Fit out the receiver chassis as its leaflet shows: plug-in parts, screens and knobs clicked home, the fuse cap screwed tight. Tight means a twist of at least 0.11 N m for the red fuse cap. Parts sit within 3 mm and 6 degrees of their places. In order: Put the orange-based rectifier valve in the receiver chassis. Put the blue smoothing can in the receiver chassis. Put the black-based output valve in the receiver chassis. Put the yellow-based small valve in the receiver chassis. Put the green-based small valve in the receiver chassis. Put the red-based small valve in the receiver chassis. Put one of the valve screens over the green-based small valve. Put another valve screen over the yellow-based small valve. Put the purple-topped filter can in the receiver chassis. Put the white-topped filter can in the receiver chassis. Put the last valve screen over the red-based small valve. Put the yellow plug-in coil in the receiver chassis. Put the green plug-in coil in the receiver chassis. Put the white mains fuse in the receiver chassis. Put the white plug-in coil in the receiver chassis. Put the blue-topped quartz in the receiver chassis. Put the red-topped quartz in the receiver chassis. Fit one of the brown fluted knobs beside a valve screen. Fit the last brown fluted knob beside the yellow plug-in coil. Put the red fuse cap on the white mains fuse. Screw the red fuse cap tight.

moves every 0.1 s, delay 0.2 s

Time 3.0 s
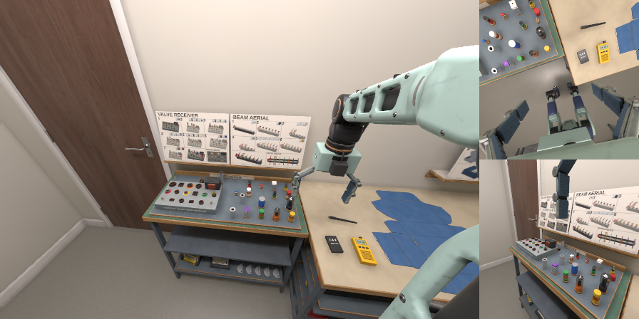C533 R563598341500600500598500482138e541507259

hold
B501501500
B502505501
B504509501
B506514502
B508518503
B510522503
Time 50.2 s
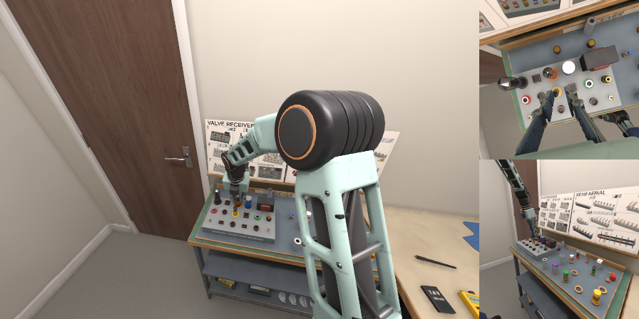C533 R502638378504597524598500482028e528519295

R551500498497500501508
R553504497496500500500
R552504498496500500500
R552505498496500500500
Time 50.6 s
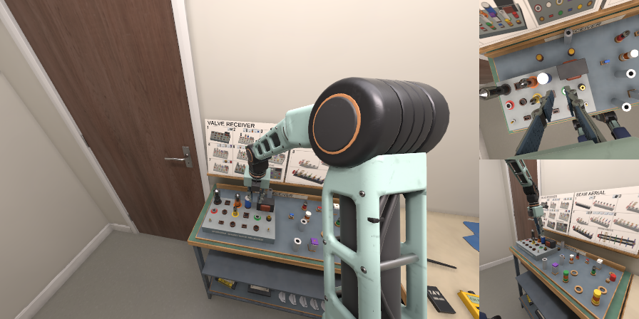C533 R524637376503598520598501482034e538518293

R552506498497500500500
R552507497497500500500
R551506497497500501500
R553506497496501500500
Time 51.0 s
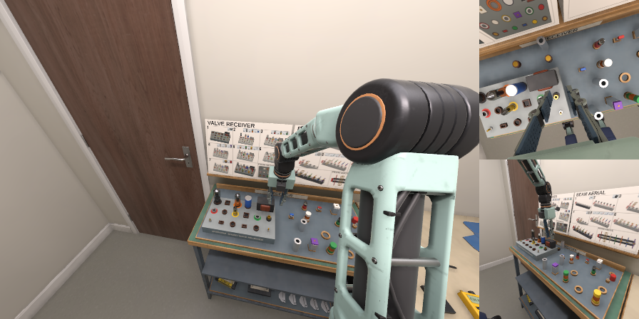C533 R546639375502599515598500482036e547519294

R553506498496501500500
R552506498497500500500
R553506497497500500500e528511506
R552506497497500500500e528513506
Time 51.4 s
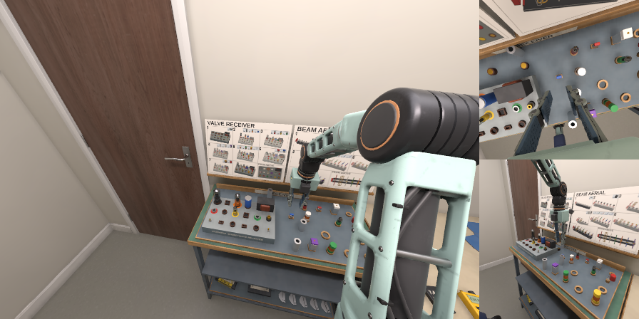C533 R569641374501600509598500481036e557523297

R552506497497500501500e525514508
R552507497496500500500e524516509
R551507498497500500500e525518508
R551509498498500500500
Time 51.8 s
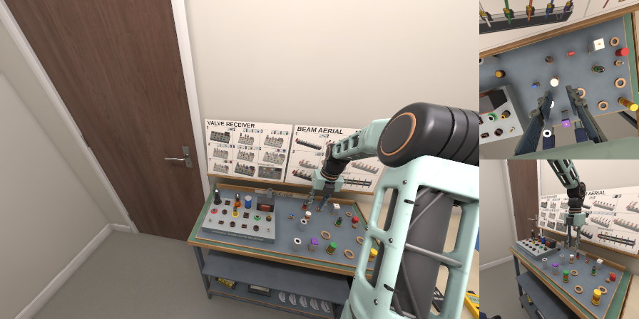C533 R592644373500600504598501481036e569529301

R550511497498500500500
R542515498
R532519499
R518517499
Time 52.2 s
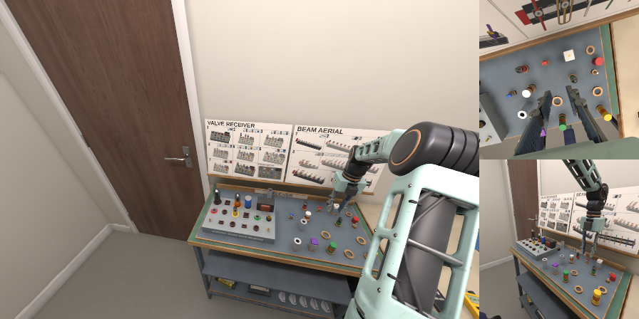C533 R613648372499600500598501481036e579538304

R508512499
R502506500
hold
hold
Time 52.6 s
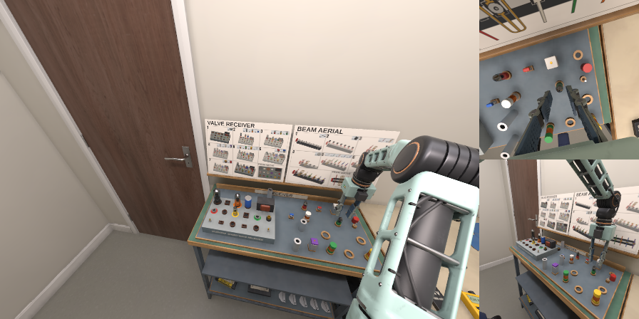C533 R620654372499600500598501481036e582542305

hold
R499508501
R499517501
R500523500
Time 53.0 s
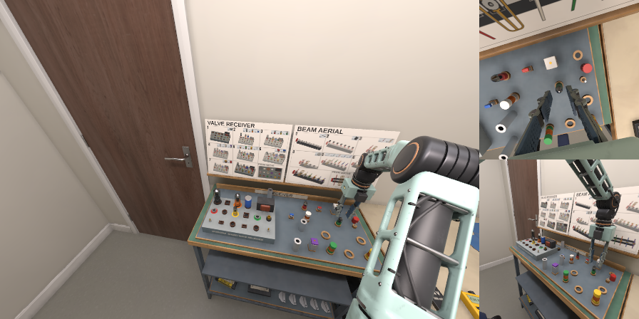C533 R620656372500600500598500481036e583542306

R500523500500500500491
R500518500
R500512500
hold
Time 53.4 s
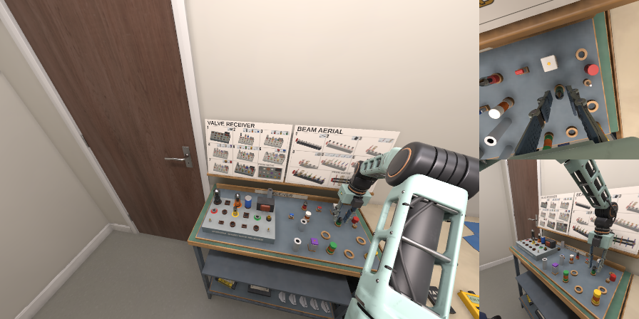C533 R620665372500600500598500481028e584547308

R500502500
R500500500
R500500500500500500486
hold
hold
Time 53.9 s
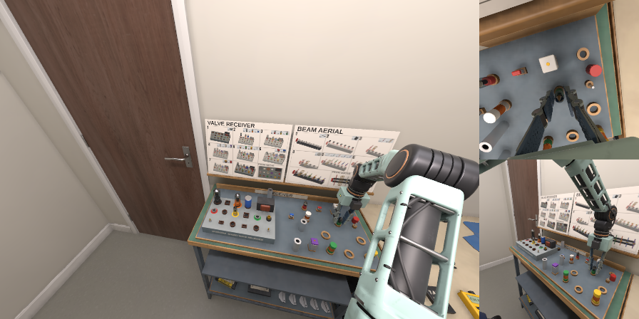C533 R620667372500600500598500481027e585548309

hold
hold
R500500500500500500493
R500500500500500500504
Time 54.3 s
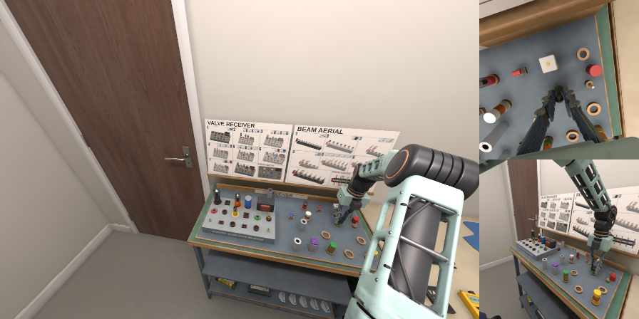C533 R620667372500600500598500481019e585548309

hold
hold
hold
hold
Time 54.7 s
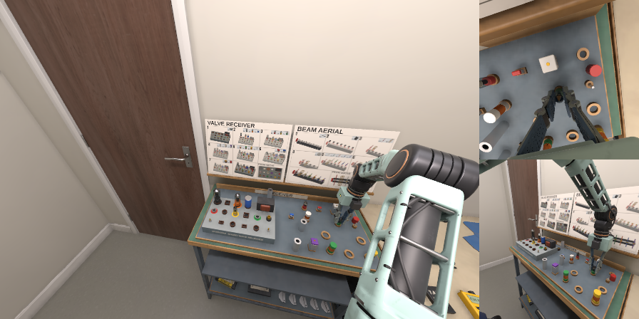C533 R620667372500600500598500481019e585548309

R500494500
R499486500
R493477500
R485471500
R473471501
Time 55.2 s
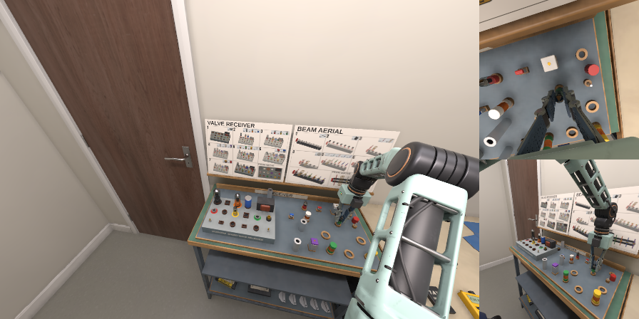C533 R620663372500600500598500481019e584546308

R463476501
R454482501
R449486501
R447490501
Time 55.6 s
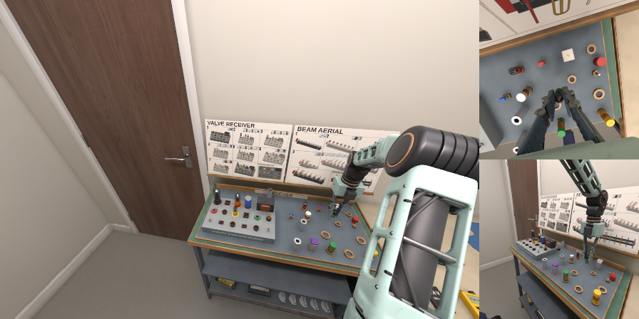C533 R604651372500600501598500481019e574534304

R447492501
R447494502
R447495502
R447496501
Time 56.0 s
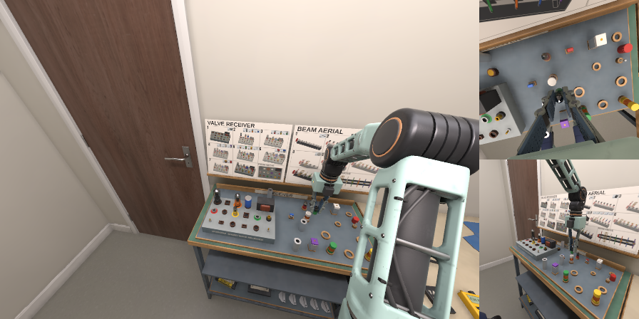C533 R581647373500600501598500481019e562528302

R446495501
R445495501
R447495501
R447496501
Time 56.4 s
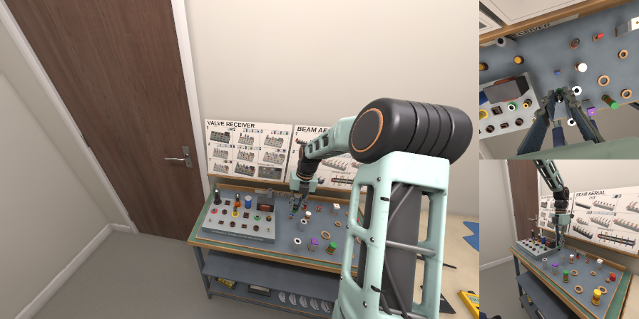C533 R560645373500600500598500481019e554525302

R447496502
R447499501
R450503501
R460512501
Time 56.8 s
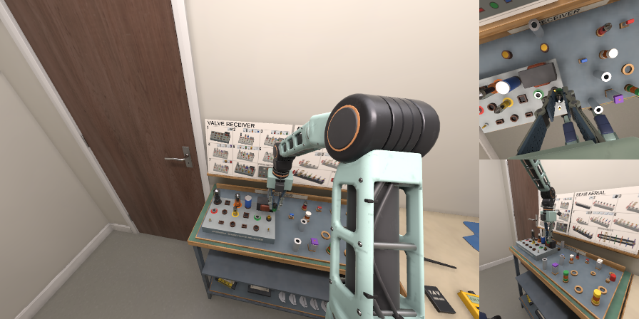C533 R534643374500600500598500481019e542524302

R473519501
R486519500e498508511
R496513500
R501507500
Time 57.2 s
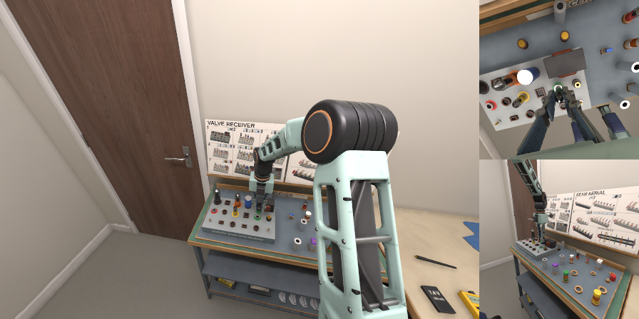C533 R521650374500600500598500481019e538527306

R501503500500500500500
hold
hold
R500502500
R500505500
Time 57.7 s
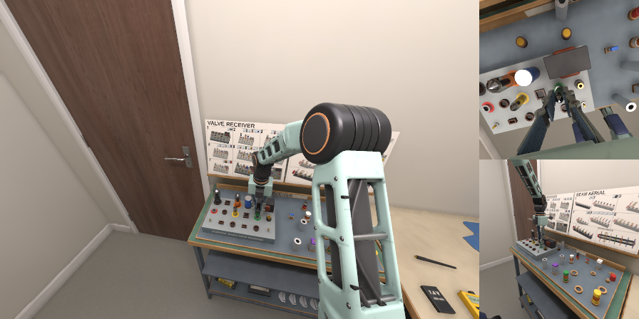C533 R521652374500600500598500481019e538528307

R500507500
R500508500
R500508500
R500509500
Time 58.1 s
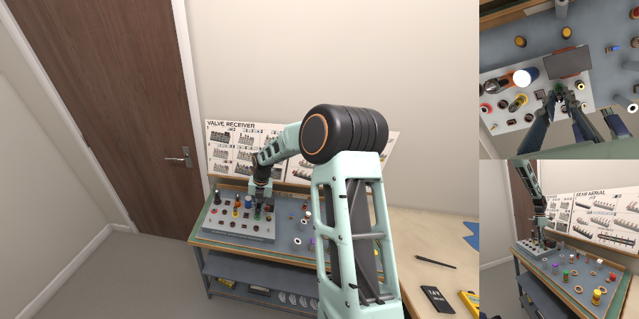C533 R521654374500600500598500481019e538529309

R500512500
R500513500
R500511500
hold
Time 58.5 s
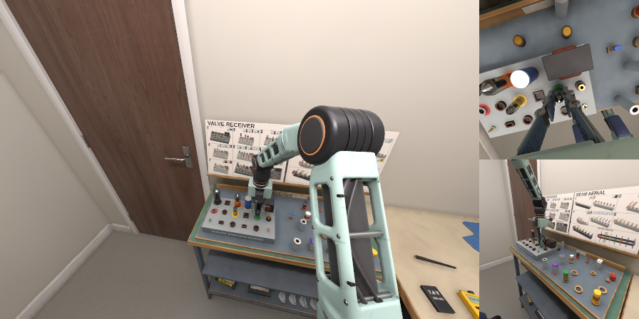C533 R521656374500600500598500481019e537530310

hold
R500505500
R500500500
R500499500
hold
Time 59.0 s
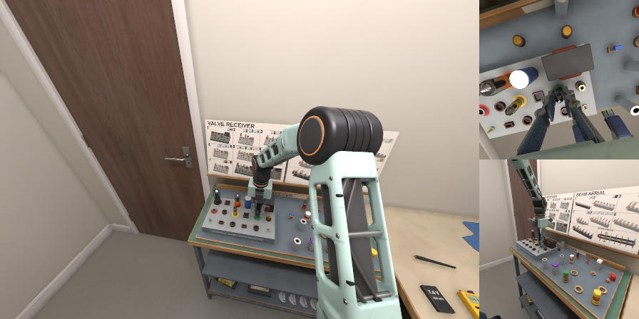C533 R521656374500600500598500481019e538529309

hold
R500499500500500500510
R500500500500500500509
hold
R500500500
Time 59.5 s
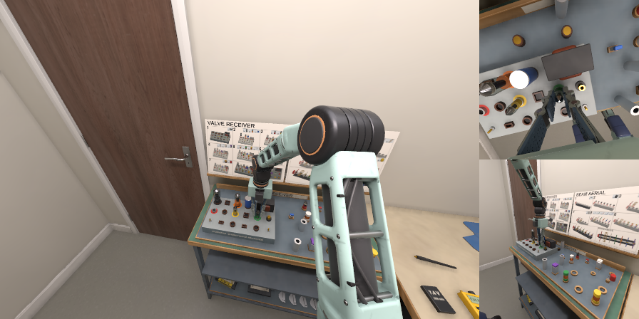C533 R521656374500600500598500481019e538529309

hold
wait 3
R500492500
R500483500
R501473500
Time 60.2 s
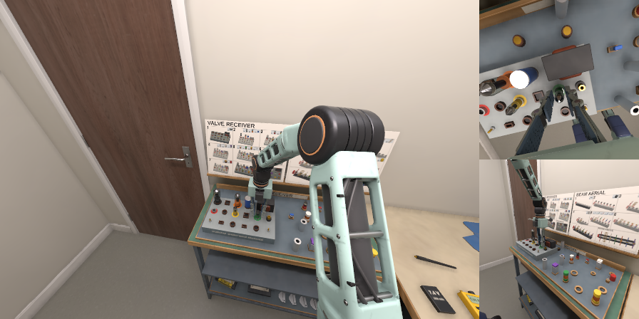C533 R521655374500600500598500481028e538529309

R505467501
R515469503
R526476505501500500500
R538486508503500500500
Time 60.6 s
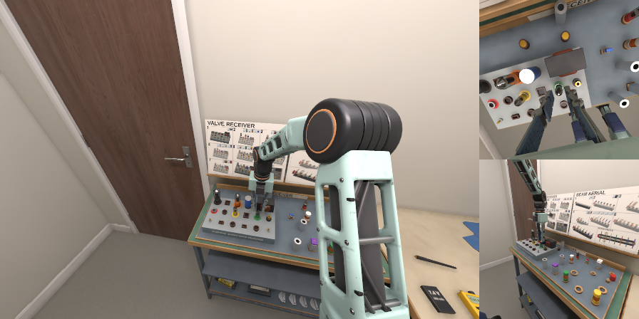C533 R522645374500600500598500482028e538525304

R547493510504500499508
R551501511505500499500
R553505512506500499500
R553509511506500498500
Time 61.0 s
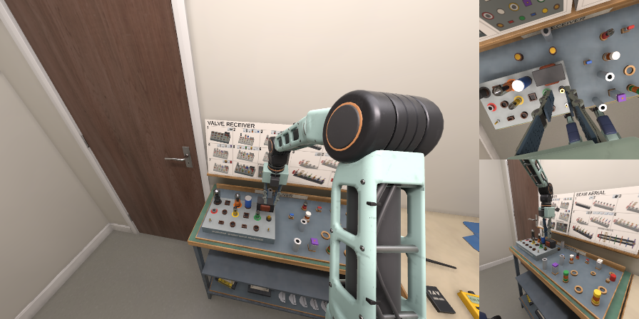C533 R540638378501600505598500482033e546522300

R551510511506500498500
R551511511507500498500
R553511512507500499500
R551514515506500499500
